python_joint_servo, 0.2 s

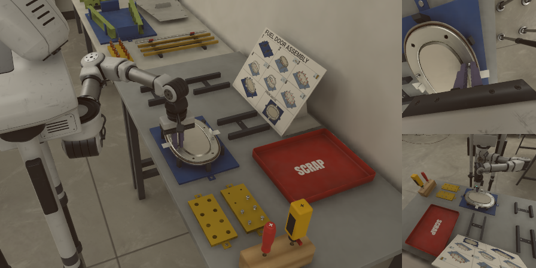R joints -76 96 78 138 77 93 28, 553 32 919, 0 0 -100, -100 2 0, 10. Torso joints 587. Base. Camera 191 -951 1788, 33 71 -62, 91 -41 1
arm.servo_j([-1.324, 1.677, 1.359, 2.413, 1.344, 1.628, 0.482])
arm.gripper.move(0.010)
torso.move(0.587)
base.move(0.000, 0.000, 0.000)

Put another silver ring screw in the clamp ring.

arm.servo_j([-1.324, 1.670, 1.376, 2.418, 1.361, 1.621, 0.481])
arm.gripper.move(0.006)
